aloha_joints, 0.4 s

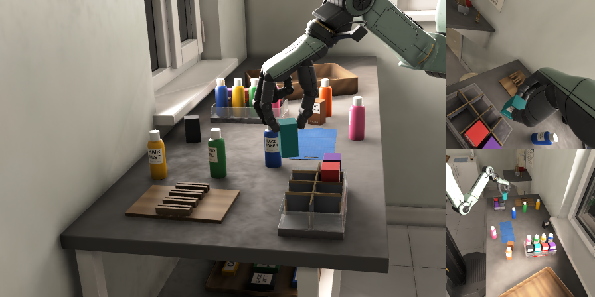R joints -42 3 122 -17 -90 23, 465 287 167, 1 0 -100, 97 23 1, 29, tips 20 33 148, 30 81 150, 9 80 150, -13 51 67. Torso joints 775. Base. Camera 393 1310 482, 18 -92 -34, -98 -17 -6
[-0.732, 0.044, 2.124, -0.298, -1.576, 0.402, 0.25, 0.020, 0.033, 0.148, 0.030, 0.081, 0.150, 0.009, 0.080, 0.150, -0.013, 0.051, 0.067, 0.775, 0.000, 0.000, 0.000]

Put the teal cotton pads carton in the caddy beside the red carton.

[-1.017, 0.100, 2.043, -0.541, -1.734, 0.802, 0.12, 0.020, 0.042, 0.146, 0.030, 0.077, 0.149, 0.008, 0.075, 0.148, -0.013, 0.051, 0.068, 0.775, 0.000, 0.000, 0.000]
